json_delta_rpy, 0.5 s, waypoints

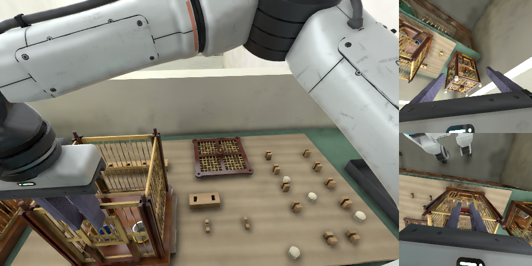R 387 71 266, 8 -3 -100, 35 94 0, 27. L 340 382 430, 47 18 -87, -35 94 0, 128. Base. Head -25 37. Camera 149 -37 588, 72 -34 -60, -42 -91 0

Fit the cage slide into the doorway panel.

{"right": {"position": {"x": 0.0, "y": 0.0, "z": -31.8}, "grip": 0.00}}
